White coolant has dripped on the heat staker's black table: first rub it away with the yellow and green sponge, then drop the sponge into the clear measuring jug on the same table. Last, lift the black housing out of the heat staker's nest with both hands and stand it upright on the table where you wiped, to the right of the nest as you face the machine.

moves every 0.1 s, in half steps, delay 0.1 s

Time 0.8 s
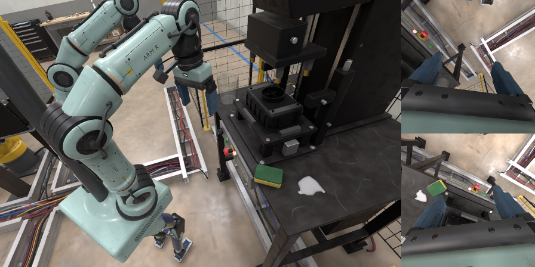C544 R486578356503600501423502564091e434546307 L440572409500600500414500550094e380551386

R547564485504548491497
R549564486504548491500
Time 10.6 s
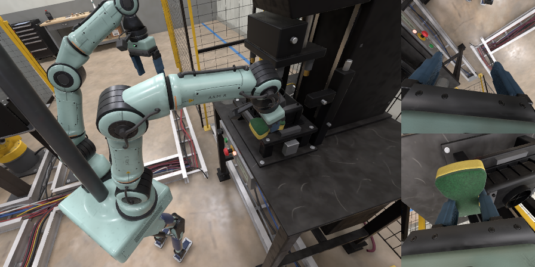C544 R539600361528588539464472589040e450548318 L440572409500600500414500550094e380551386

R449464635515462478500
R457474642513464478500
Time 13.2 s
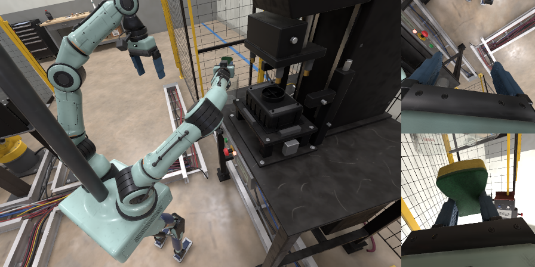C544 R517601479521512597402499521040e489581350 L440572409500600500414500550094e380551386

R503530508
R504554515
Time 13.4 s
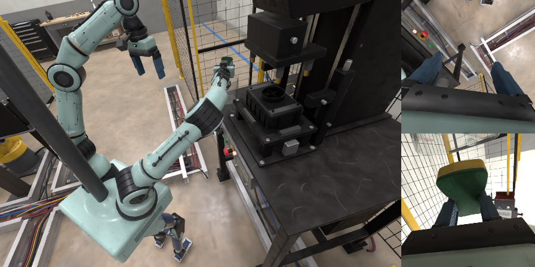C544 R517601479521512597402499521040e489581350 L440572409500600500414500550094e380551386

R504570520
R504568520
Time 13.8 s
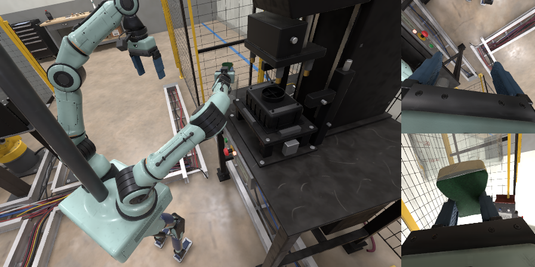C544 R517611482521512597402499521040e491587353 L440572409500600500414500550094e380551386

R500518504500500500540
R499506502500500500512
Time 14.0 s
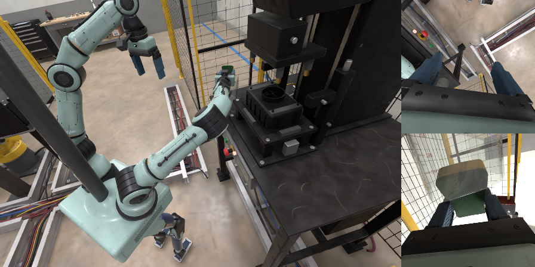C544 R518614483521512597402499521071e492590354 L440572409500600500414500550094e380551386

hold
hold
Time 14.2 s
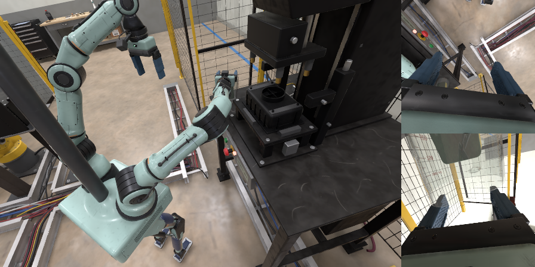C544 R517615483521512597402499521083e492591354 L440572409500600500414500550094e380551386

hold
hold
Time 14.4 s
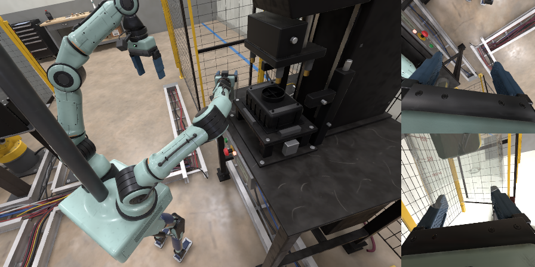C544 R517615483521512597402499521083e492591354 L440572409500600500414500550094e380551386

hold
hold
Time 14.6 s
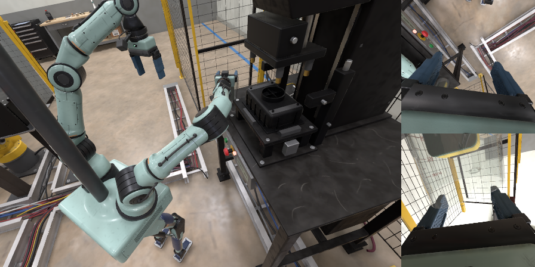C544 R517615483521512597402499521083e492591354 L440572409500600500414500550094e380551386

hold
hold
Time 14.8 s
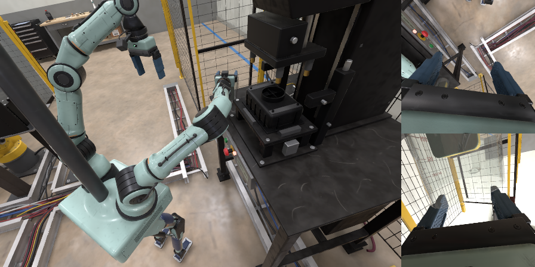C544 R517615483521512597402499521083e492591354 L440572409500600500414500550094e380551386

hold
R500498496500500500492 L502502501500500500494
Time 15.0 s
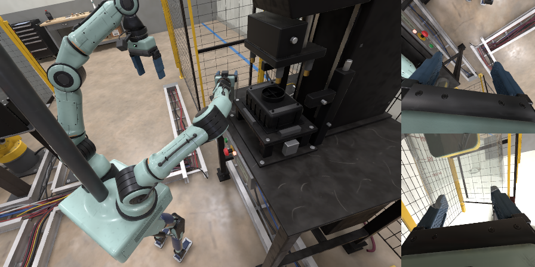C544 R517615483521512597402499521083e492591354 L440572409500600500414500550094e380551386

R497492479499504502500 L512508508501504494500
R495482455499508502483 L526516515502510487486
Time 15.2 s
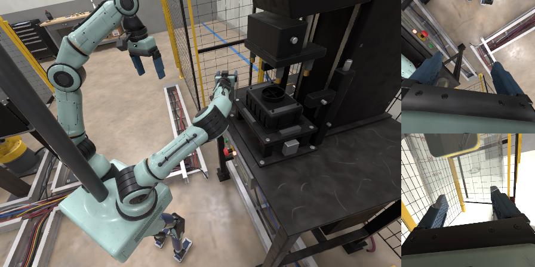C544 R517615483521512597402499521074e492591354 L440572409500600500414500550089e380551386

R491470420501516503500 L543526526503516477500
R490462390502522501484 L559534534502522470488
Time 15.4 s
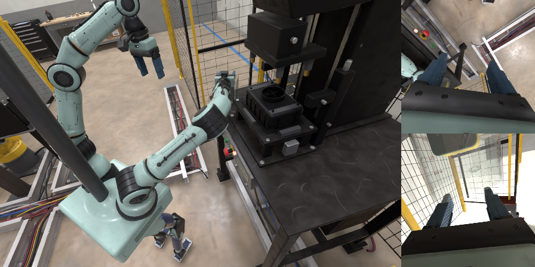C544 R517614480522512597403498523057e492588352 L442573410503600500415502552075e379551386

R490458370501526503500 L569540541502526463500
R493460361501526503487 L574542543503526462488
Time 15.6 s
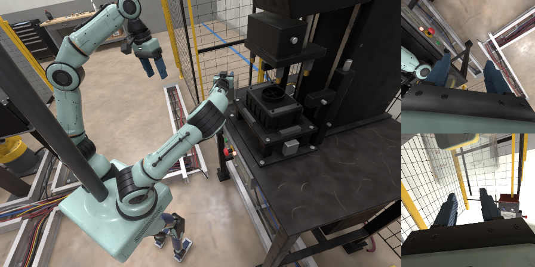C544 R516611472527512596404497528041e489580346 L446575412510599500418508557063e378551387

R501466358501526503500 L574542543503528462500
R506472356499524502495 L575542543503528462488
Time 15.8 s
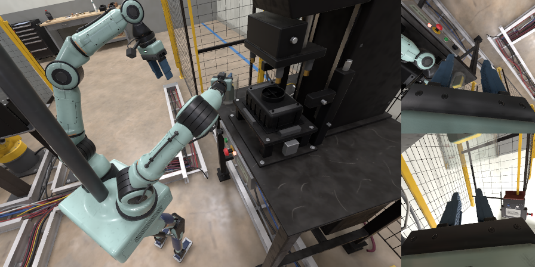C544 R515608461534512593406497535028e484571339 L452579416521598500424516563051e376551389

R515478356499524502500 L574542543502528461500
R521482354498522504496 L574540543502528459488
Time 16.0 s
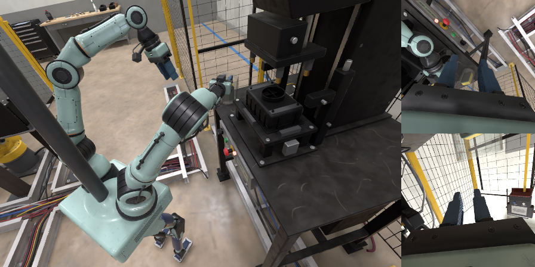C544 R516605449541512591409496541023e477563332 L458582419530595499431523569039e375551391

R527490355497522505500 L575540542502526459500
R531494355497522505497 L575538537502526459488
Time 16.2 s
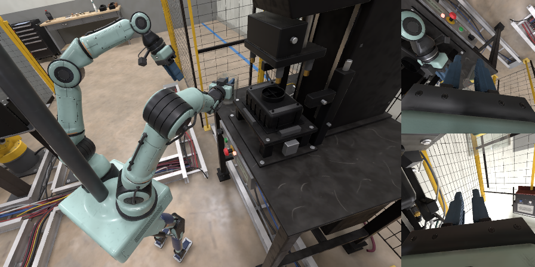C544 R518603438546512588412496547019e469557326 L464586423540591496440530574027e375552394

R538498356497520505500 L576538535504526460500
R540500355497520505496 L575536533504528460491
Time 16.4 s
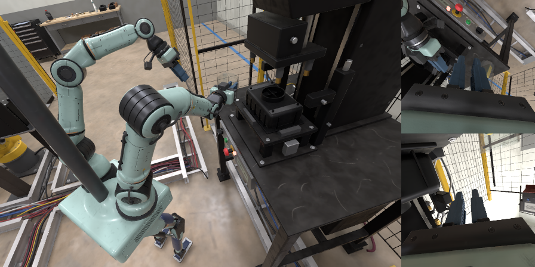C544 R520603426551514585415495552016e459551323 L470589426550586493449536578015e375553396

R542500356497520505500 L577536529503528462500
R542500356497520505497 L579534525503528462495
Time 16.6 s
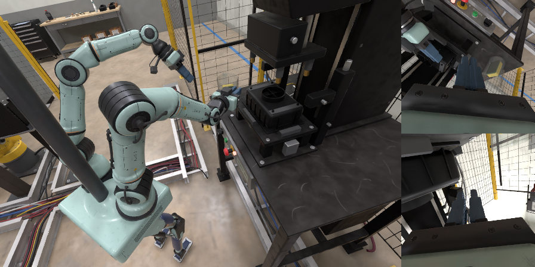C544 R523603414556515582418494557012e451548322 L476592428558581490459540582003e376555399

R542500356497518505500 L583536525508524461500
R543502354497518505500 L588538525513518460500
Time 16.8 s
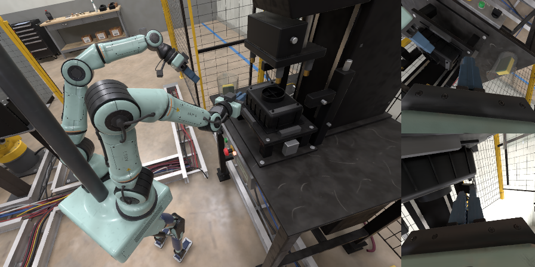C544 R526603403560516578421493561009e444546322 L482595430566574486470543585000e378557403

R543502354497520505500 L595540524519512461500
R544504357497520505491 L601542521523508462500
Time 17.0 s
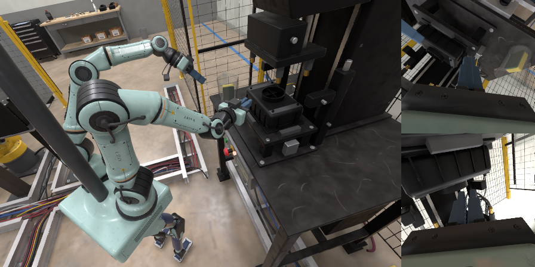C544 R530603391563518575425493565009e440545321 L489598432572567484480543588000e381560407

R556508365497522505500 L606542516526506461500
R568516380496522507500 L608540511526506461500
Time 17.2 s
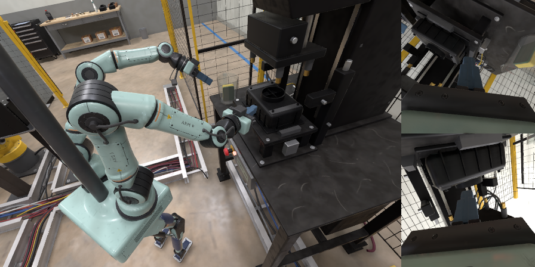C544 R533603379567519571429492569000e438545320 L497601434579560485487539591000e384564409

R584526421495520511500 L610540507526506461500
R591534465495516515500 L610538503526506461500
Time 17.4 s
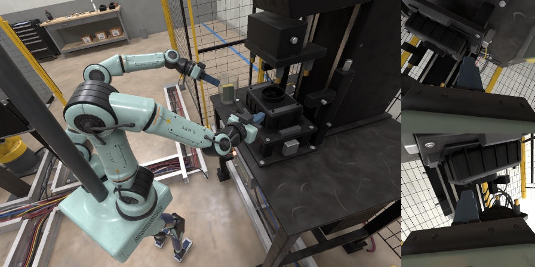C544 R538604369571521567433491574000e439545320 L506604435584552488493533594000e388568412

R592540508495510515500 L611536501528506462500
R586542533497508516500 L607534499527506462500
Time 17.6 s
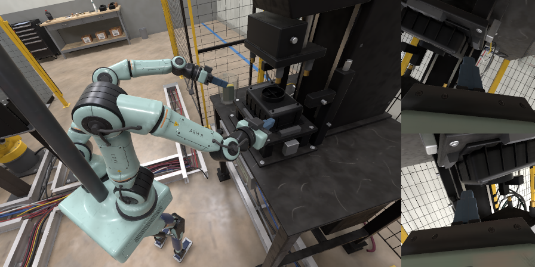C544 R546606364573525563437490577000e444546319 L515607436589544490498527596000e393574415

R576538544497506514500 L598532499524504465500
R565532545498506513500 L586528502519504469500
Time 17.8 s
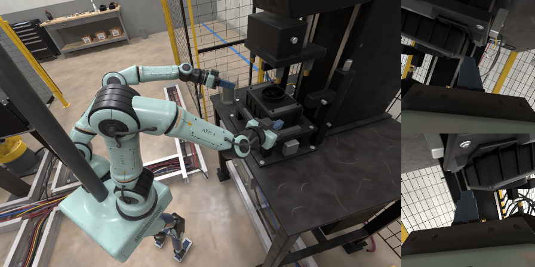C544 R553610366574529561439488579000e451548319 L524610435593536491502519598000e398582418

R550526538497504510500 L568522502517502475500
R539518530 L550516502512502481500
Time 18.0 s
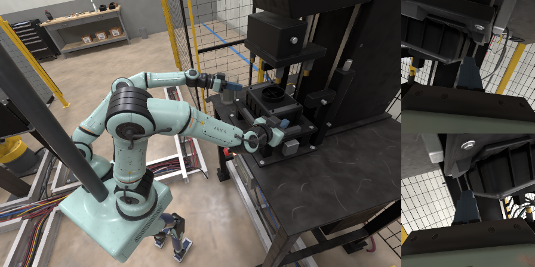C544 R559613369573532560441486580000e457551318 L531613435596528491505513599000e403591419

R522512518498502504500 L529510501508500488500
hold
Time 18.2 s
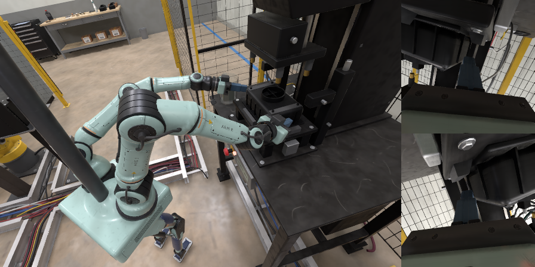C544 R563615372573534559442486580000e461552319 L536614436597522492506509599000e407597419

R503502504 L504502500
hold
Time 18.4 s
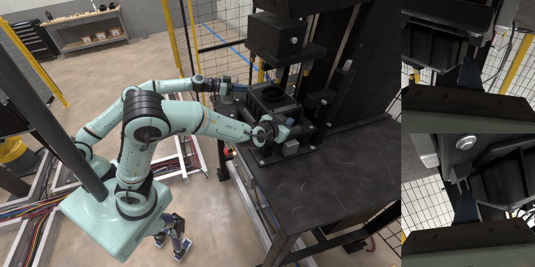C544 R564615373573535559442486581000e462553319 L537615436598520492506507600000e408599419

hold
hold
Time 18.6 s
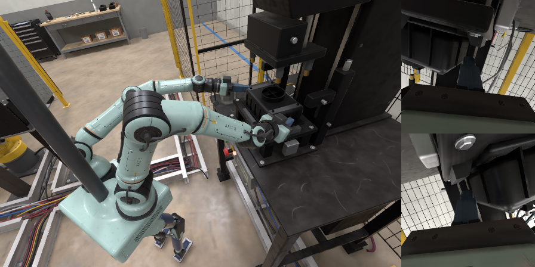C544 R564615373573535558443486581000e462553319 L537615436598520492506507600000e408600419

R497500510 L503500490
R496500518 L505500480
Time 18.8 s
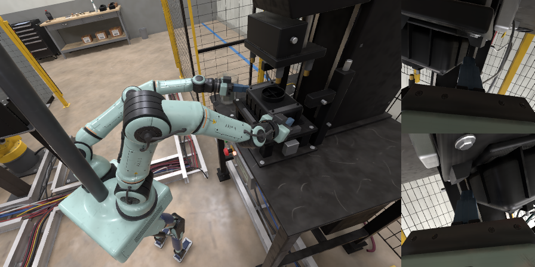C544 R564615373573535558443486581000e462553319 L538615436598520493506507600000e408600419

R491500527 L507500472
R493500528 L508500470
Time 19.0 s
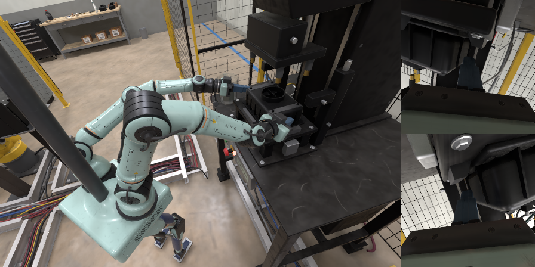C544 R564615375573535558443486581000e462553319 L538615435598520492506507600000e409600418

R492500530 L508500470
R493500528 L507500472
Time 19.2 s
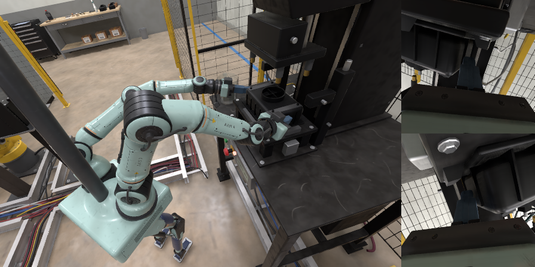C544 R563615377573535558443486581000e462553319 L539615432598520492506507600000e409599418

R491500527 L507500477
L507500477
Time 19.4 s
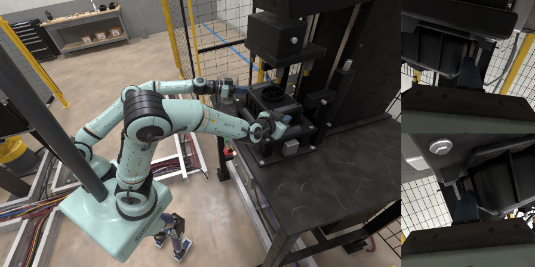C544 R563615377574535557444486582000e462553319 L539615431598520494505506600000e409598418

hold
hold
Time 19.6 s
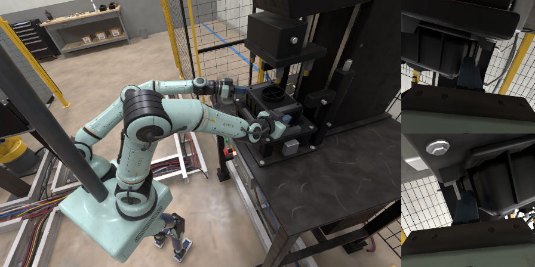C544 R563615378575535556445486582000e462553319 L539615431598520495504506600000e409598418

L506500478498506499500
hold
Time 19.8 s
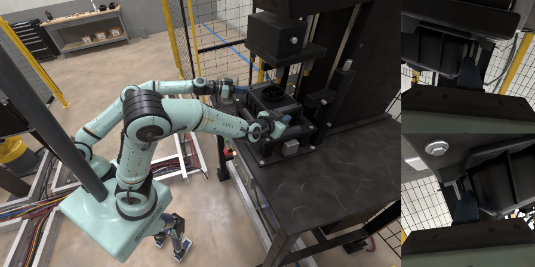C544 R563615378575535556445486582000e462553319 L539615431598520495504506600000e409598418

hold
hold
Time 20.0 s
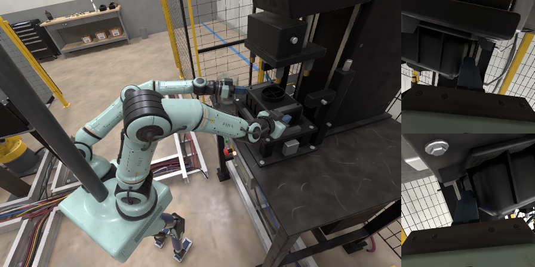C544 R563615378575535556445486582000e462553319 L539615431598520495504506600000e408598418

R491496527 L508496475
R490488529 L509488473
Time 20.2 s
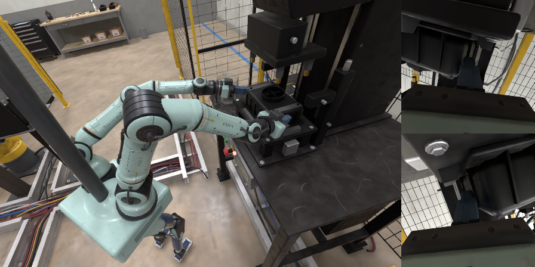C544 R563615378575535556445486582000e462553319 L539615431598520495504506600000e408598418

R489476532 L511476470
R489462532 L510464467
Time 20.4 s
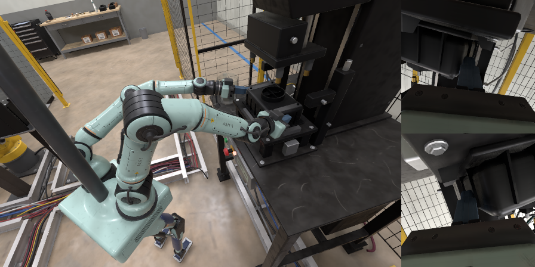C544 R563615378575536556445486583000e462553320 L539615431598520495503506600000e409598417

R487456531 L511460463
R485460531 L510464461
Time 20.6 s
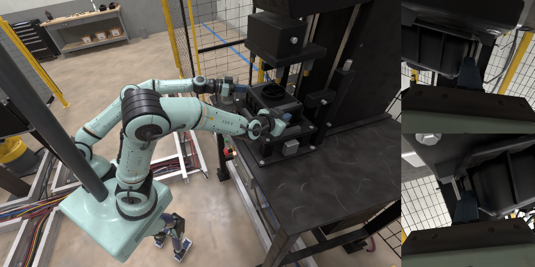C544 R563613378575536555445487583000e461552320 L539612432598520496503506600000e409596416

R484470532 L512474461
R486480533
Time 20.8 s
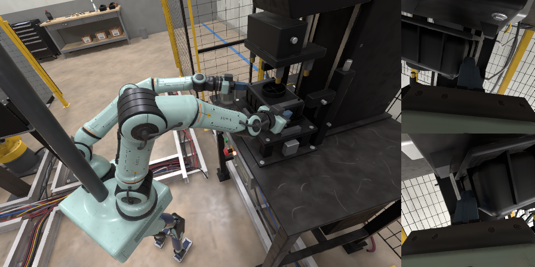C544 R563610378575536555446487583000e459552320 L539609432598520496502506600000e409595415

L511492463
hold
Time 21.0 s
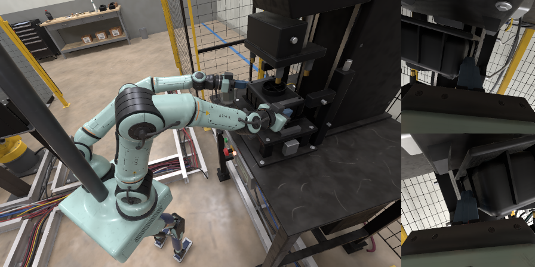C544 R563608378575536555446487583000e458551319 L539607432598520497502506600000e409594414

R487494531
hold
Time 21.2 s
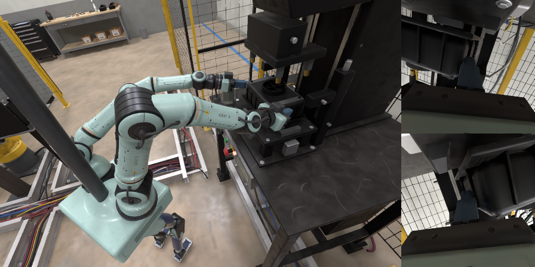C544 R563608378576536555446487583000e458551320 L539607432598520497502506600000e409594414

L510500461
R485496531 L509500460
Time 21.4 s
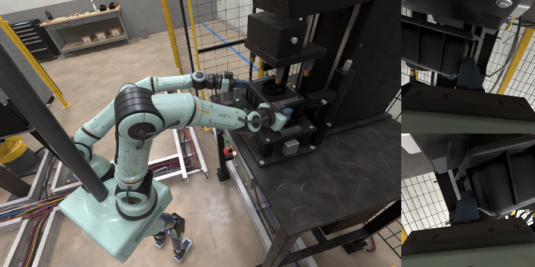C544 R563608378575536555446487583000e458551320 L539607432598520497502506600000e409594414

R474496521 L499500453
R462496508 L487500440
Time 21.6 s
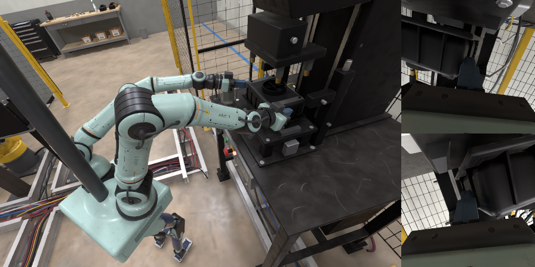C544 R563608378575536555446487583000e458551320 L539607432598520497502506600000e409593414

R454494484 L480500414
R458492459 L481498390
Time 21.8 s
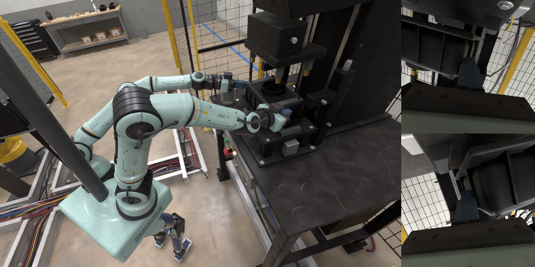C544 R562608377575536555446487583000e457550319 L538607430598520497502506600000e407592415

R475494437 L497498365
R498496423504488500500 L517498352
